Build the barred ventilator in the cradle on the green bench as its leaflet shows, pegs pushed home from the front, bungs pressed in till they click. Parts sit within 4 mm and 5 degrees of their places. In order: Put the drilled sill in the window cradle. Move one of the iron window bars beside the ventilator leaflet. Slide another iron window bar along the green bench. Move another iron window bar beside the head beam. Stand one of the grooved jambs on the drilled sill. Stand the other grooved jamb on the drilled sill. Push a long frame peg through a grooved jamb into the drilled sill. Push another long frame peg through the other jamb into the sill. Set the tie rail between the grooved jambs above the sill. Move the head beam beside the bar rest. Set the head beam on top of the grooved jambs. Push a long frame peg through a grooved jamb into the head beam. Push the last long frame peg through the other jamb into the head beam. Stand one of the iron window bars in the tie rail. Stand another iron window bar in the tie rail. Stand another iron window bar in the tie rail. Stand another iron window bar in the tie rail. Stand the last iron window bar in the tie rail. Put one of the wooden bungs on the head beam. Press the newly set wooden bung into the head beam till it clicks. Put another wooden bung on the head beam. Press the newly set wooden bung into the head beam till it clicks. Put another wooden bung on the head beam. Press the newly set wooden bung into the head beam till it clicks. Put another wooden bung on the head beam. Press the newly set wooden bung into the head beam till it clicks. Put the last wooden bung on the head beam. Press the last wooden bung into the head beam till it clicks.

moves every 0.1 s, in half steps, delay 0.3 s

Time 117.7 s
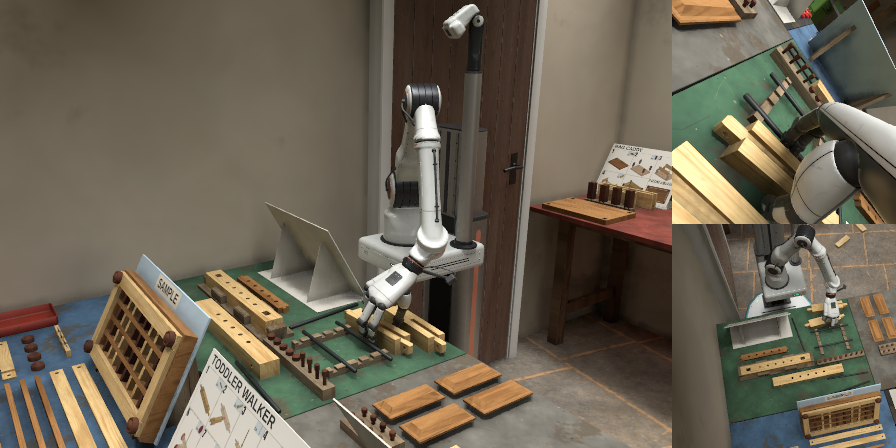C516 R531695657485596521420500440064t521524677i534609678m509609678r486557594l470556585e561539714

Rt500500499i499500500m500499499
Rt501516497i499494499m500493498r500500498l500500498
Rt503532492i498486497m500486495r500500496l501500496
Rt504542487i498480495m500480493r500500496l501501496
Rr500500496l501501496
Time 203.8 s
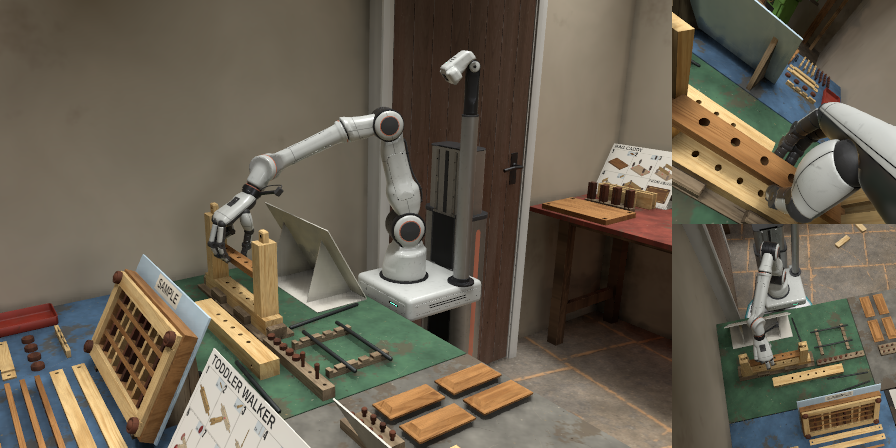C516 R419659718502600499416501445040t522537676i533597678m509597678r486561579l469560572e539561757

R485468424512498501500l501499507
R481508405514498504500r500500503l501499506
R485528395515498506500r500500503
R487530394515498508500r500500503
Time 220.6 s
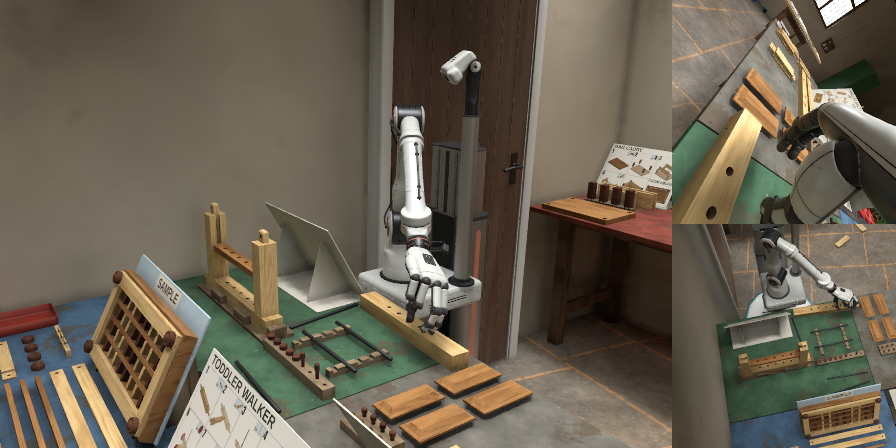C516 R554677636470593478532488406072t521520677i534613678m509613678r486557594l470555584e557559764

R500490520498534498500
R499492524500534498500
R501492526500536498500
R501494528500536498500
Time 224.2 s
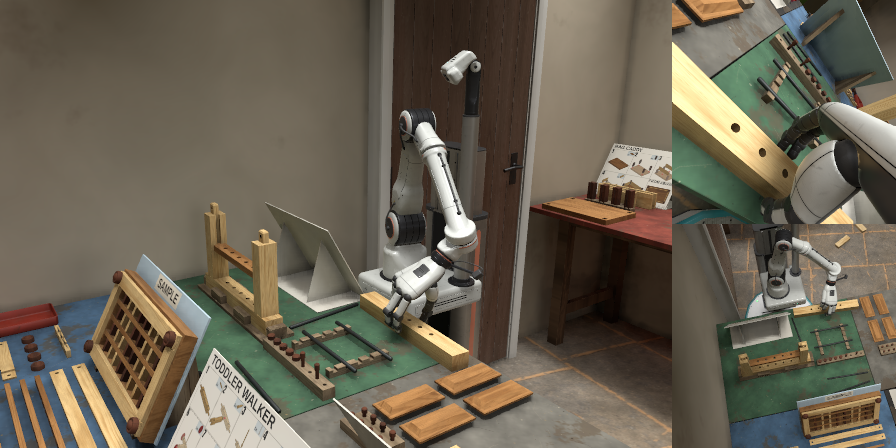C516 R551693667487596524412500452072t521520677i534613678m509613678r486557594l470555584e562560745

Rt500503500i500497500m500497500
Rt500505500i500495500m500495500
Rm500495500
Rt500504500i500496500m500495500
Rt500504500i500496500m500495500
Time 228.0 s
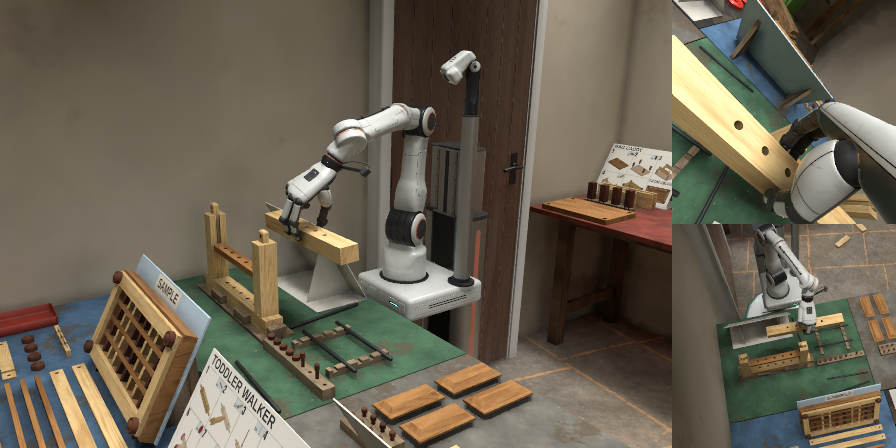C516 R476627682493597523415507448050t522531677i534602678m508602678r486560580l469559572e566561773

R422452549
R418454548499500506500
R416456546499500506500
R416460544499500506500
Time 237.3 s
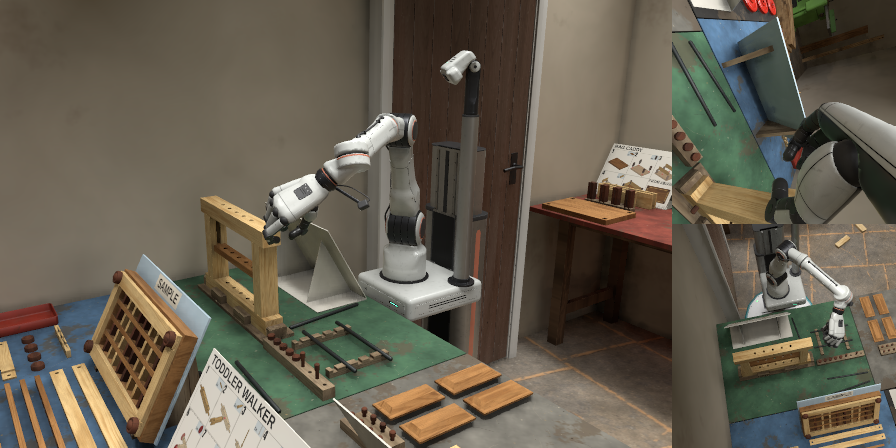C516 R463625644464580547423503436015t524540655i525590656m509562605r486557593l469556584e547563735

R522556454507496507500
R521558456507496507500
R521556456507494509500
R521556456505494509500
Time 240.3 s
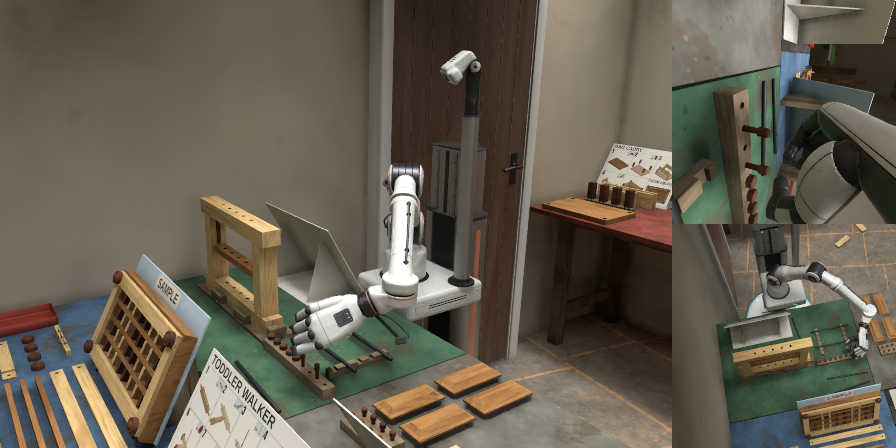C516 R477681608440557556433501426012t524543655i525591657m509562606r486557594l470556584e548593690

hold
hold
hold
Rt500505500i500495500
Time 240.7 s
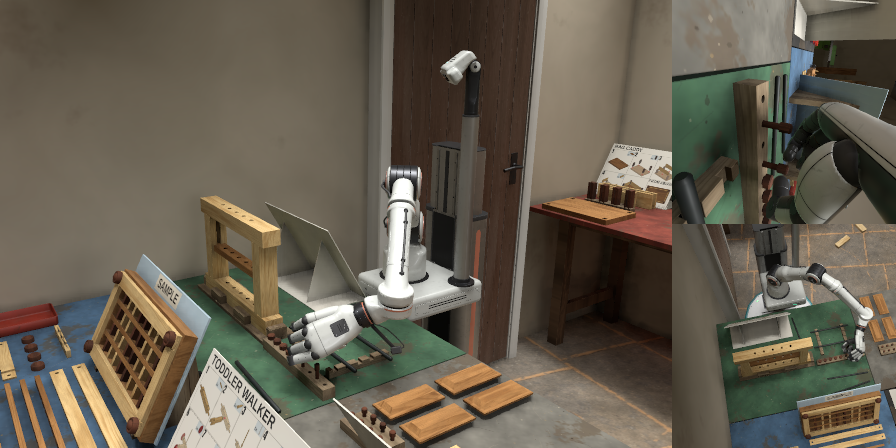C516 R475688610439557555433500426012t524543655i525591657m509562606r486557594l470556584e547594690

hold
Ri501494500
Rt500502500i501494500
Rt500502500i501494500
Rt500503500i500494500
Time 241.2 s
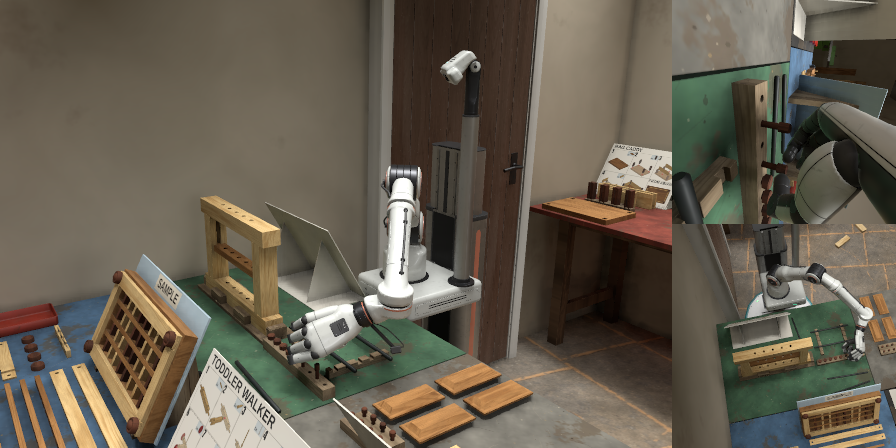C516 R475688610439557555433500425007t524547655i525588657m509562606r486557594l470556584e547594690

Rt500503500i500494500
Rt500500499i500498498r500500499
Rt501503498i501496497m500500497r500500497l500500498
Rt501505497i501494496m500499495r500500496l501500496
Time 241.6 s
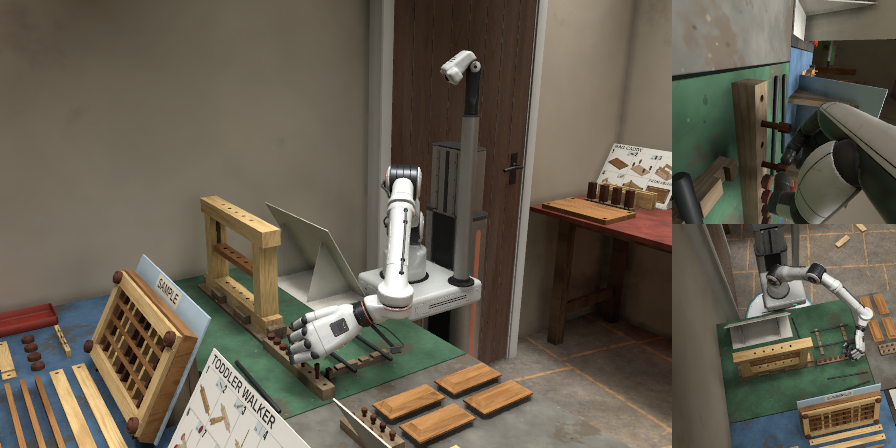C516 R475688610439557555433500425001t524549655i526581658m509562605r486557594l470556584e547594690

R500492502t501506497m500500495r500500496
R502482502t500507497i501493497m500500495r500500496l501501496
R502468502m500500495r500500496l501501496
R502462502t500506498m500500496r500501496
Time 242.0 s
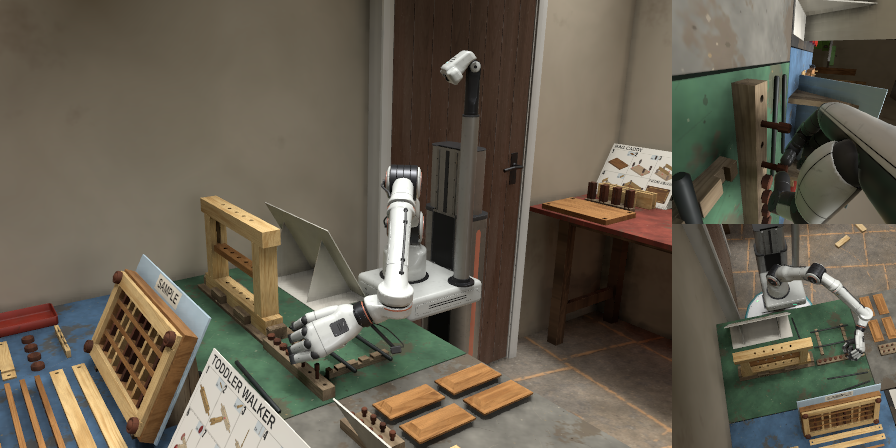C516 R475688610439557555433500425000t525549654i526580657m509561602r486557591l470556582e547594690

R500450504500502500500m500500496r500501496l500501497
R499432506498502500500m500500496r500501496l500501497
R500426518492506503500m500500496r500501496l500501497
R499432538483512510500
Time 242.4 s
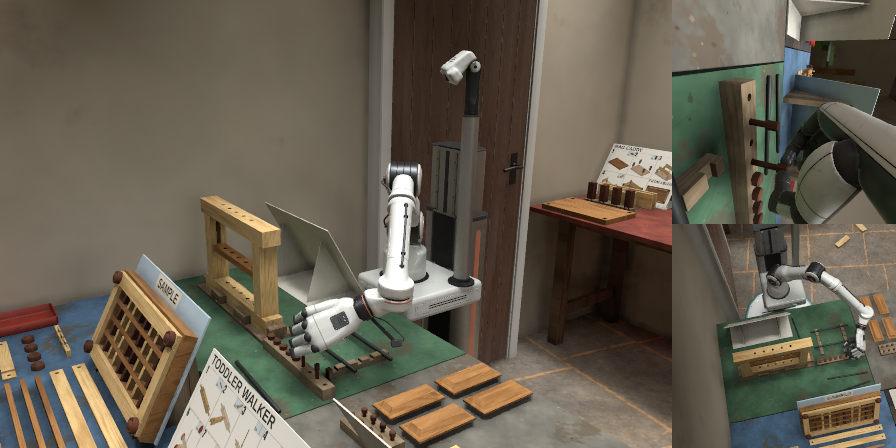C516 R475683610439557555433500425000t525550654i526579657m509561596r486557586l470557577e547592692

R500446550476516513500m500502498r499502498l500501498
R501460555474518515500
R501472559474520515500
R501476559474520515500m500501499r500502499
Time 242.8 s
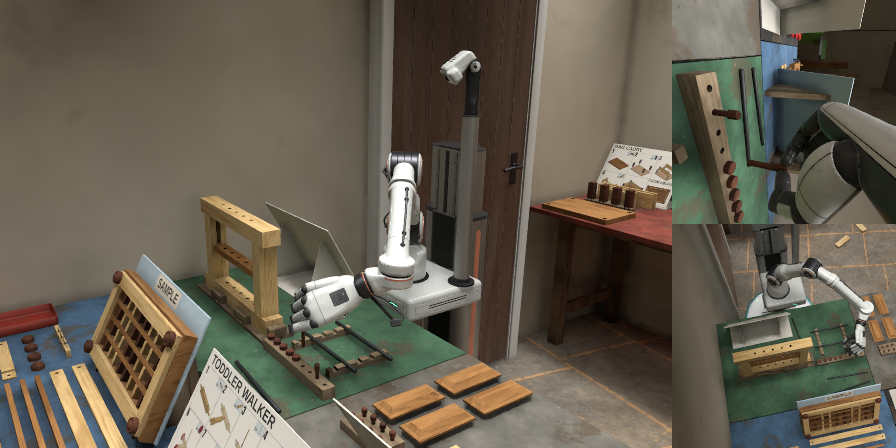C516 R474668614439559553430493429000t524550654i526579657m509562591r486558581l470558574e548584698

R501474559474518517500
R501472561474518517500
R501472561474518515500
R503472561474520515500
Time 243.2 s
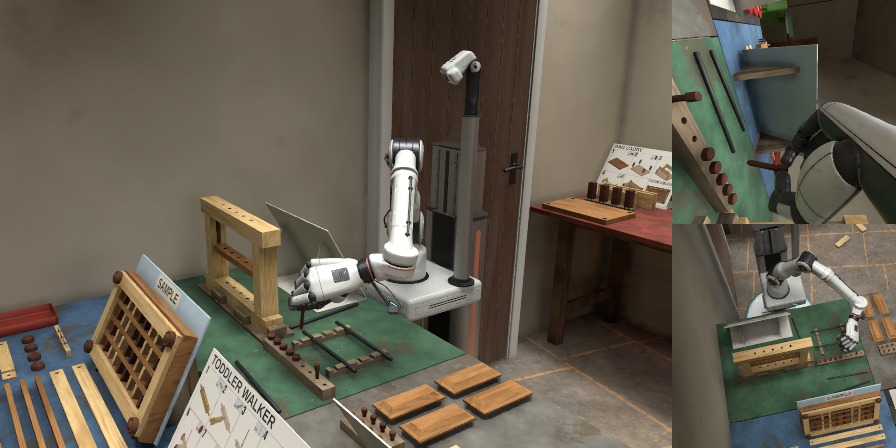C516 R475662625440563548424471442000t524550654i526579657m509564590r486560580l469559573e550577707

R503474561474520515500
R503476561474518515500
R503476561474518515500
R501476561474518515500
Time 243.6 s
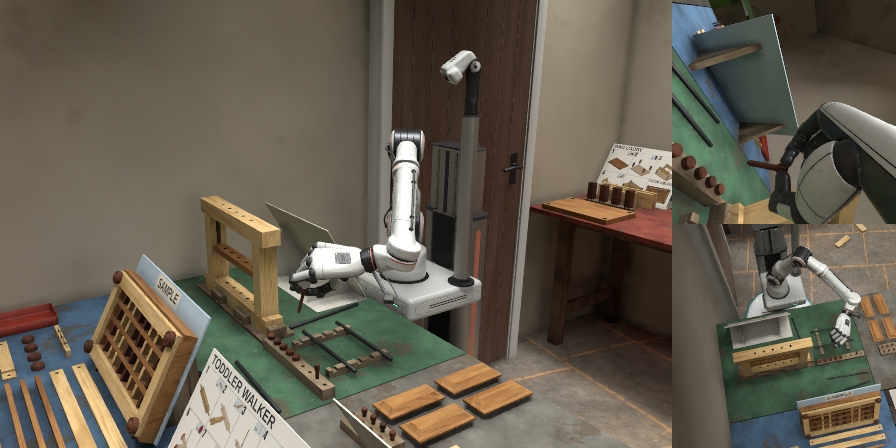C516 R475656638438566542422452461000t524550654i526579657m509564589r486561580l469559572e552571715

R500476563474518517500
R502478563474518517500
R503478561474518515500
R501480561474518515500
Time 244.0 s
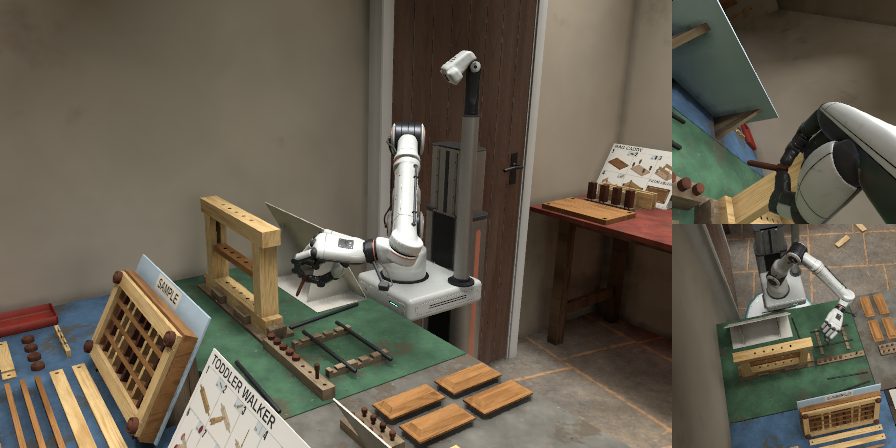C516 R475650650435568535424437482000t524550654i526579657m509564589r486561580l469559572e553567723

R501480561474518515500
R501478561474518515500
R499476560474518517500
R497476560472518517500
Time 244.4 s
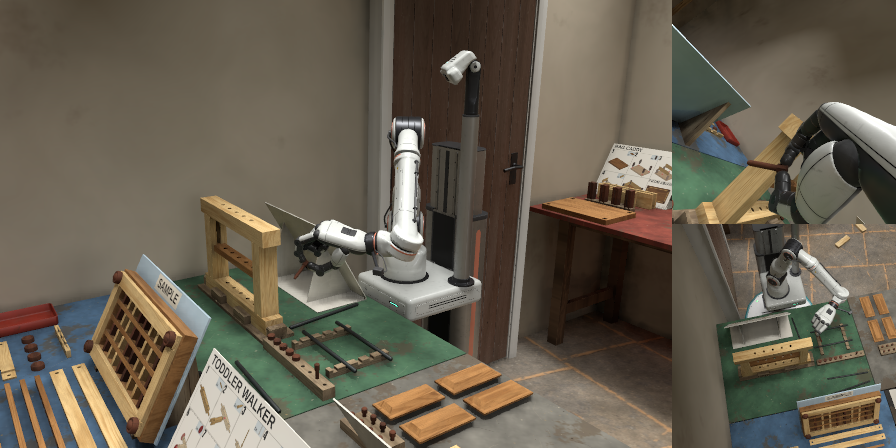C516 R475645663431567529432427506000t524550654i526579657m509564589r486561580l469559572e554564730

R493474560472518515500
R491472559472518515500
R485472555474516515500
R476470549472516517500
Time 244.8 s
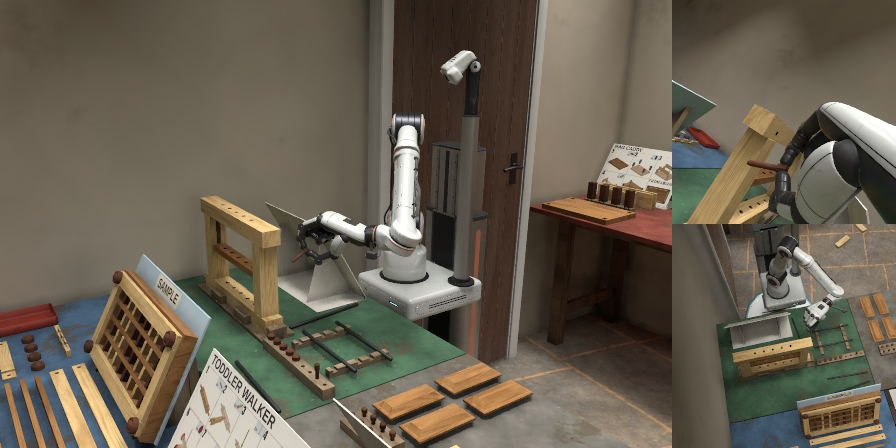C516 R475640676427564523442424529000t524550654i526579657m509564589r486561580l469559572e554562737

R466476532478514513500
R457484509485510508500
R462490497491506505500
R482496498498504504500
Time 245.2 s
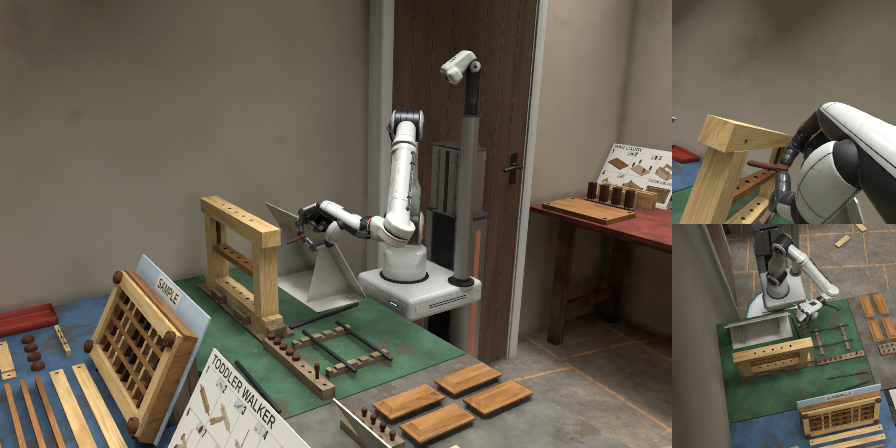C516 R471634687422560518455427552000t524550654i526579657m509564589r486561580l469559572e554560745

R498498500
hold
hold
R498500502500500502500
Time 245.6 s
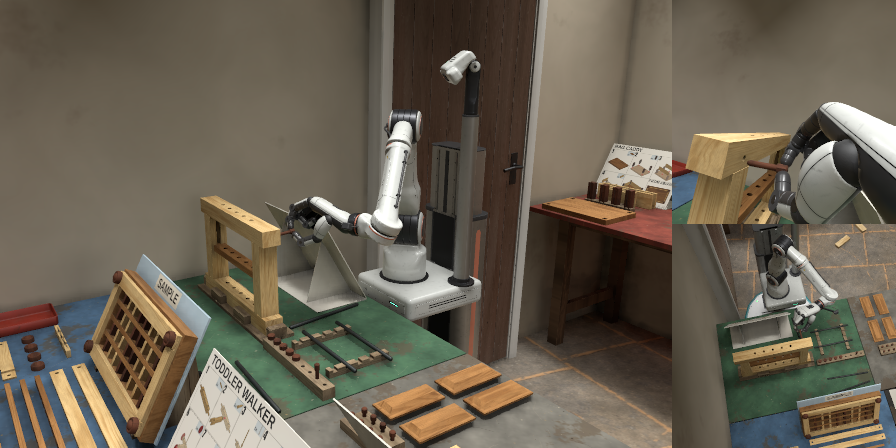C516 R465632688421558517461430559000t524550654i526579657m509564589r486561580l469559572e553561743

R498500500498504504500
R498498500498506504500
R496498498497506506500
R494498497498504504500
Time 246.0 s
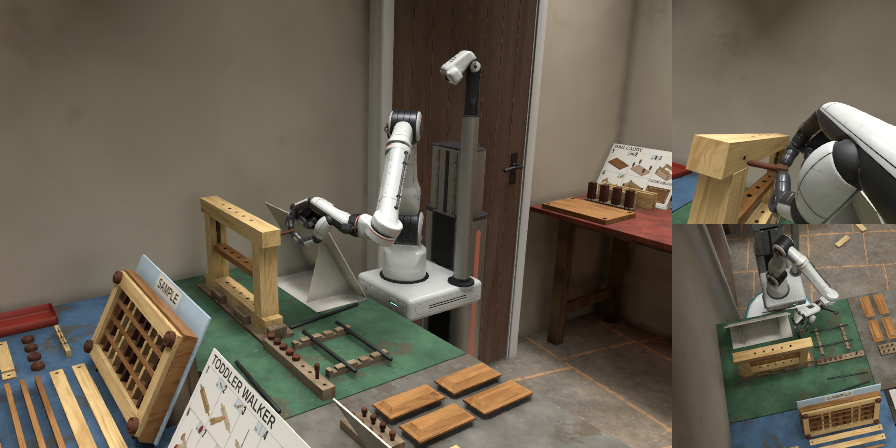C516 R464631687420557518462429559000t524550654i526579657m509564589r486561580l469559572e552561742

R492500497498502502500
R492500499
R490498497
R490498497
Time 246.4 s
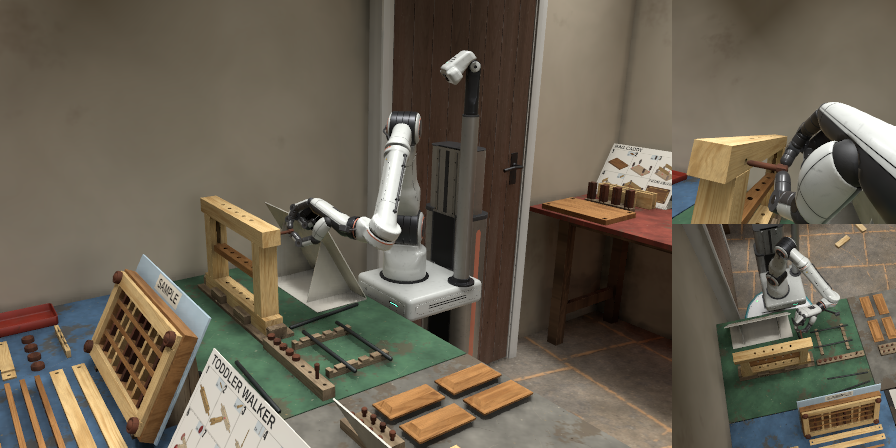C516 R464631687419555520467429562000t524550654i526579657m509564589r486561580l469559572e551562739

R490498497
R492498497
R493498495
R492500497
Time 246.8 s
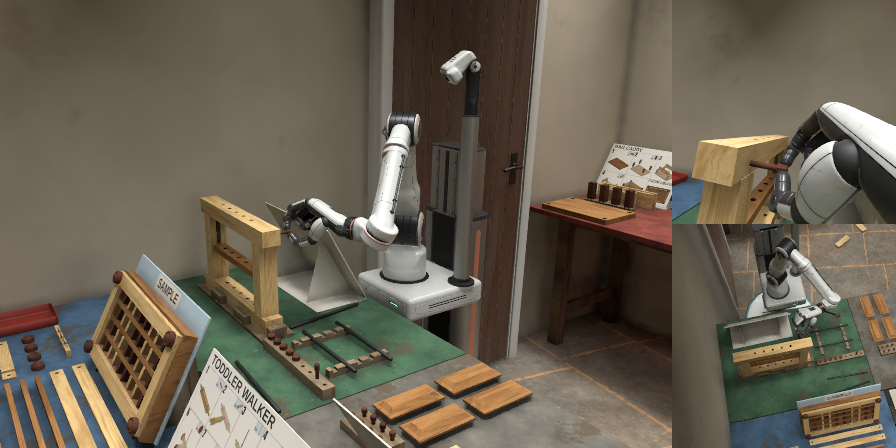C516 R462631686419555520467429562000t524550654i526579657m509564589r486561580l469559572e551562737

R496500500
hold
hold
R498498502
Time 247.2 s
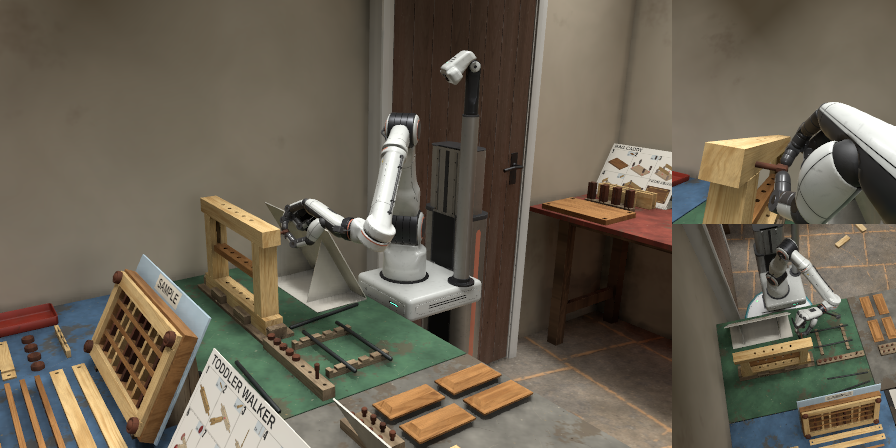C516 R460631684419555520467429562000t524550654i526579657m509564589r486561580l469559572e550563736

R494498499
R492498497
R492500497
R490500497
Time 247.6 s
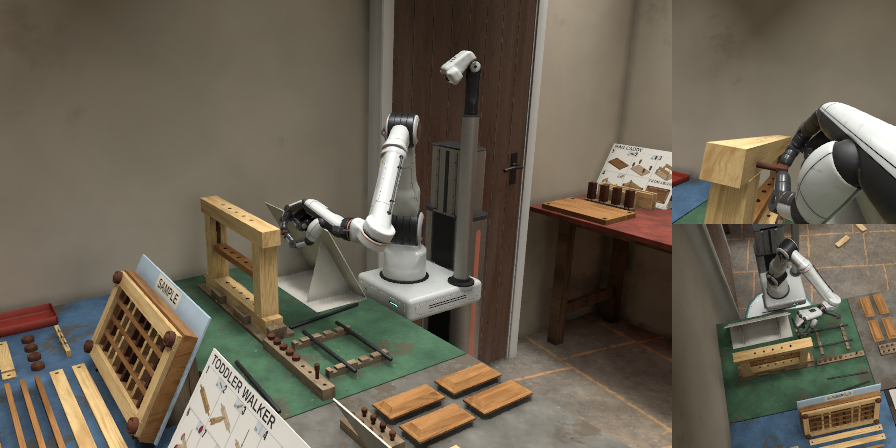C516 R460631684419555520467429562000t524550654i526579657m509564589r486561580l469559572e550563736

R490498497
R492498497
R492498497
R492498497
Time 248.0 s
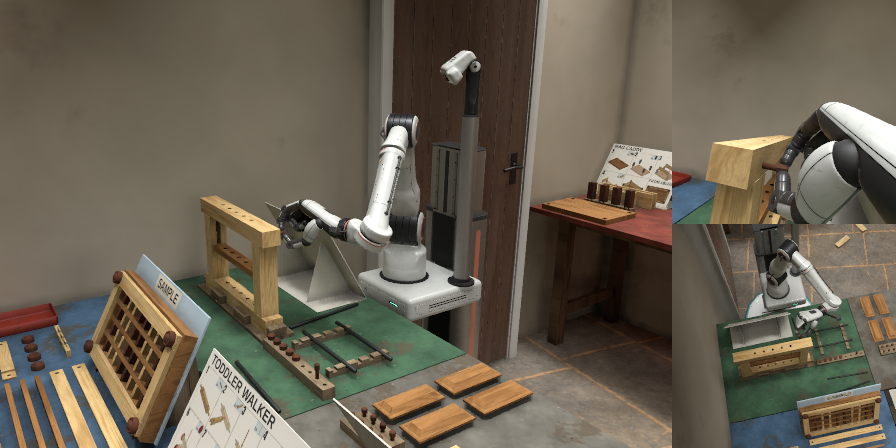C516 R457631683419555520467429562000t524550654i526579657m509564589r486561580l469559572e549563735

R492500497
R490500497
R490498497
R492498497
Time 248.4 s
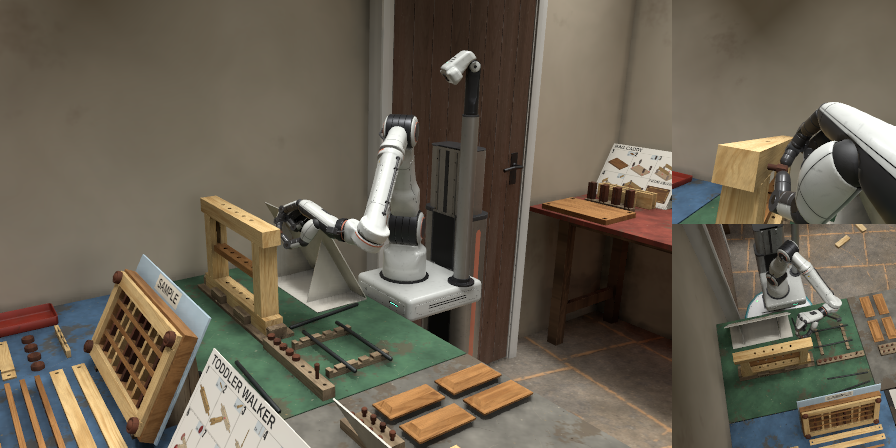C516 R456631682419555520467429563000t524550654i526579657m509564589r486561580l469559572e548564733

R492498497
R492498497
R492498497
R494500497
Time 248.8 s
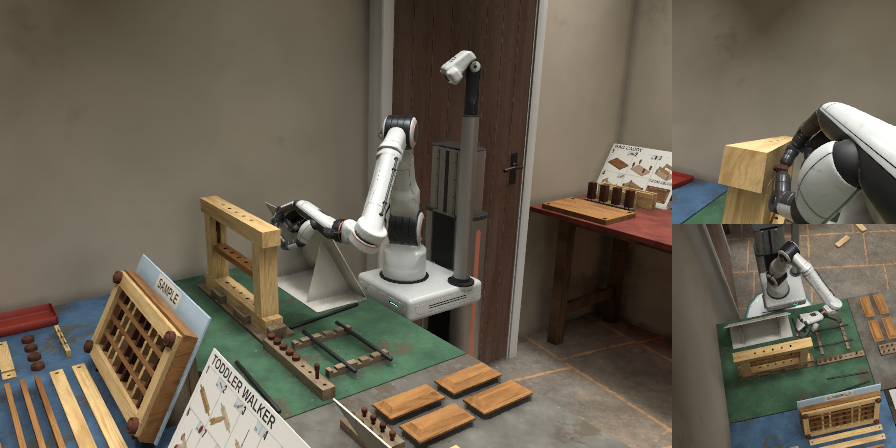C516 R454631680419555520467429562000t524550654i526579657m509564589r486561580l469559572e548564732

R496500500
hold
hold
hold
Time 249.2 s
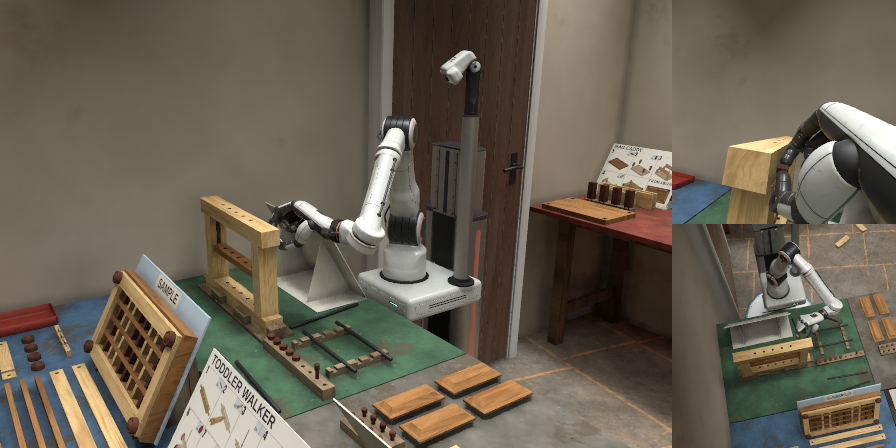C516 R452631679419555520467429563000t524550654i526579657m509564589r486561580l469559572e547564731

R498498502t501504499i501494497
Rt500501500i500498499
Rt500499500i500501500
Rt500499500i500501500
Rt500498500i500502500
R504500502t501497500i500502500
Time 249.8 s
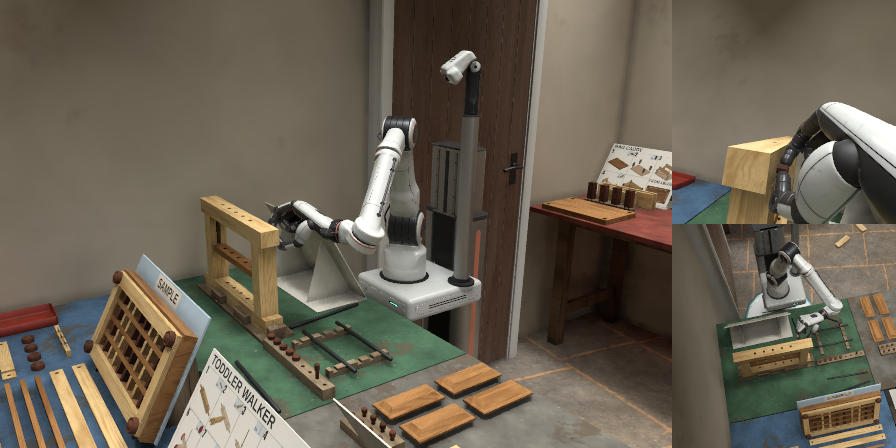C516 R452631679419555520467429562001t524550654i526580657m509564589r486561580l469559572e547565731

R530500516502500498500t501494500i499507499m500499502r500499502l500499502
R558502523504498497500t501491500i499509499m500499508r500498506l501496504
R568512504513492492500t500494501m500497510r500498504l501498507
R564522472524486487500t500500501i500503500m500499510r500498509l501499505
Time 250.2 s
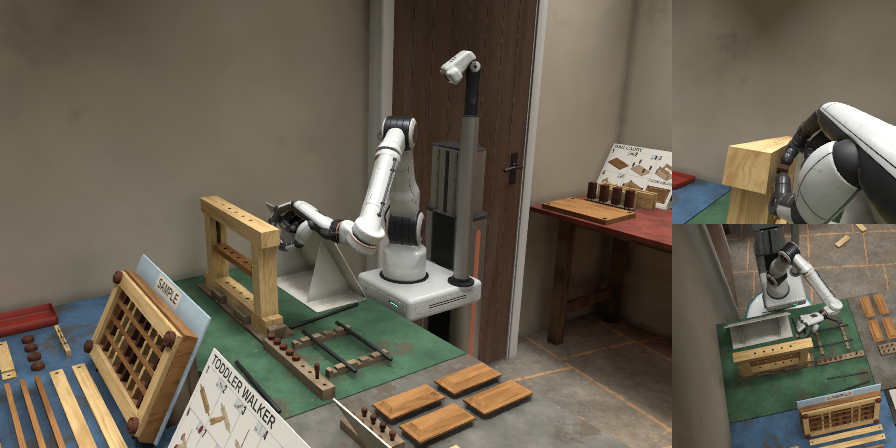C516 R453631680419555520467429562005t524547654i526583657m509564589r486561580l469559572e547565731

R551526448530486484500m500500507l500500503
R538524440530486484500m500501505r500499506l500500502
R530526435530484484500r500500503l500500502
R524526432528484483500l501500502
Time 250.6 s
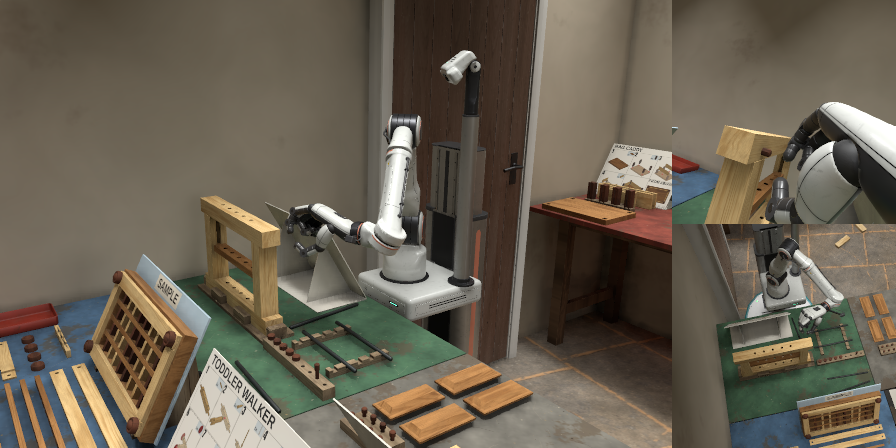C516 R467635677421558521458424550014t524541655i525591656m509561601r486557589l470556579e551563734

R521524430528484481500l501500502
R519524430528484481500l501500503
R516524431528484483500
R514524431528484483500
